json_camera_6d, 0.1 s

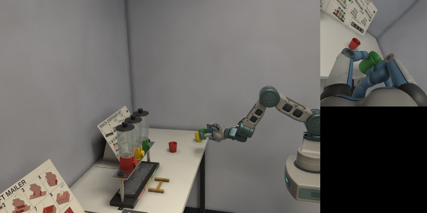R 276 159 1928, -69 1 72, 70 -23 68, 47, tips 0 -32 158, -11 0 122, 0 34 160, 24 0 96. Base. Camera 851, -4 -96 -28
{"arm": {"position": [0.276, 0.159, 1.928], "rotation": [-0.175, -0.973, -0.150, 0.698, -0.230, 0.678], "gripper": 0.047, "thumb": [0.000, -0.032, 0.158], "index": [-0.011, 0.000, 0.122], "middle": [0.000, 0.034, 0.160], "ring": [0.024, 0.000, 0.096]}, "base": [0.000, 0.000, 0.000]}

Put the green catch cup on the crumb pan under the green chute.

{"arm": {"position": [0.249, 0.165, 1.897], "rotation": [-0.184, -0.970, -0.159, 0.646, -0.241, 0.724], "gripper": 0.033, "thumb": [0.000, -0.028, 0.157], "index": [-0.014, 0.000, 0.117], "middle": [0.000, 0.029, 0.159], "ring": [0.024, 0.000, 0.099]}, "base": [0.000, 0.000, 0.000]}
